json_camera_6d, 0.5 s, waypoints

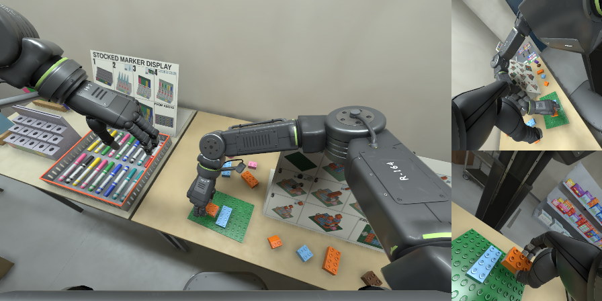R -57 166 544, 0 62 78, -45 70 -56, 26, tips 13 20 104, 20 59 105, 6 59 105, -9 36 47, -18 35 43. L -171 -8 331, 0 62 78, -100 -6 5, 51, tips 12 -7 104, 20 -71 105, 5 -71 105, -8 -34 56, -18 -33 50. Base. Head 0 52. Camera 611, 0 -62 -79
{"right": {"position": [-0.057, 0.166, 0.544], "rotation": [0.895, 0.347, -0.280, -0.446, 0.700, -0.558], "gripper": 0.026, "thumb": [0.013, 0.020, 0.104], "index": [0.020, 0.059, 0.105], "middle": [0.006, 0.059, 0.105], "ring": [-0.009, 0.036, 0.047], "little": [-0.018, 0.035, 0.043]}, "left": {"position": [-0.171, -0.008, 0.331], "rotation": [-0.075, 0.781, -0.620, -0.997, -0.060, 0.045], "gripper": 0.051, "thumb": [0.012, -0.007, 0.104], "index": [0.020, -0.071, 0.105], "middle": [0.005, -0.071, 0.105], "ring": [-0.008, -0.034, 0.056], "little": [-0.018, -0.033, 0.050]}, "base": [0.000, 0.000, 0.000], "head": [0.000, 0.900]}

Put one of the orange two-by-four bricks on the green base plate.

{"right": {"position": [-0.062, 0.183, 0.561], "rotation": [0.922, 0.305, -0.240, -0.388, 0.725, -0.570], "gripper": 0.011, "thumb": [0.016, 0.044, 0.096], "index": [0.019, 0.045, 0.101], "middle": [0.005, 0.047, 0.101], "ring": [-0.009, 0.035, 0.047], "little": [-0.018, 0.035, 0.043]}, "left": {"position": [-0.170, -0.007, 0.331], "rotation": [-0.075, 0.780, -0.621, -0.997, -0.061, 0.045], "gripper": 0.052, "thumb": [0.012, -0.008, 0.104], "index": [0.020, -0.072, 0.105], "middle": [0.005, -0.072, 0.105], "ring": [-0.008, -0.034, 0.055], "little": [-0.018, -0.033, 0.050]}, "base": [0.000, 0.000, 0.000], "head": [0.003, 0.903]}
